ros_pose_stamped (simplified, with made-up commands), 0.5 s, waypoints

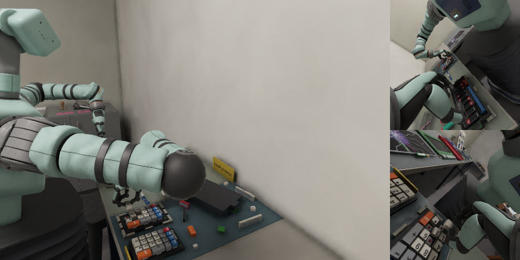R 286 -194 857, 1 0 -100, -97 26 -1, 5, tips 15 26 90, 16 50 92, 5 37 55. L 361 198 955, 0 0 -100, 14 99 0, 17, tips 14 -19 91, 14 -60 92, 5 -37 62. Base. Camera 22 -784 1297, 64 71 -30, 75 -67 2
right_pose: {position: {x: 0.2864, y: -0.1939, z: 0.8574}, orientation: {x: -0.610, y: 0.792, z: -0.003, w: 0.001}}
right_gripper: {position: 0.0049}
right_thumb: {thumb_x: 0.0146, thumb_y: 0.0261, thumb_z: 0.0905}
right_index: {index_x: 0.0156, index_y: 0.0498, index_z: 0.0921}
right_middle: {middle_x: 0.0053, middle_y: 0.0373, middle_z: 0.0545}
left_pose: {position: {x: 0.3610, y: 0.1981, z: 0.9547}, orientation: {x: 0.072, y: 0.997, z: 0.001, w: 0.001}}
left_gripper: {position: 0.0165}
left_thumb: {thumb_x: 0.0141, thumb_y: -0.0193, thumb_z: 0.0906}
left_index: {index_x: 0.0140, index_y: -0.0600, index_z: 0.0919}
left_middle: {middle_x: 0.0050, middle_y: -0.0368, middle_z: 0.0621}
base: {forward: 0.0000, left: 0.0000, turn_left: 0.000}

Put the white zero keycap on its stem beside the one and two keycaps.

right_pose: {position: {x: 0.2766, y: -0.1958, z: 0.8351}, orientation: {x: -0.629, y: 0.777, z: -0.001, w: 0.000}}
right_gripper: {position: 0.0000}
right_thumb: {thumb_x: 0.0155, thumb_y: 0.0294, thumb_z: 0.0891}
right_index: {index_x: 0.0161, index_y: 0.0460, index_z: 0.0904}
right_middle: {middle_x: 0.0053, middle_y: 0.0373, middle_z: 0.0544}
left_pose: {position: {x: 0.3613, y: 0.1982, z: 0.9546}, orientation: {x: 0.072, y: 0.997, z: 0.001, w: 0.001}}
left_gripper: {position: 0.0169}
left_thumb: {thumb_x: 0.0138, thumb_y: -0.0185, thumb_z: 0.0910}
left_index: {index_x: 0.0133, index_y: -0.0605, index_z: 0.0925}
left_middle: {middle_x: 0.0047, middle_y: -0.0368, middle_z: 0.0619}
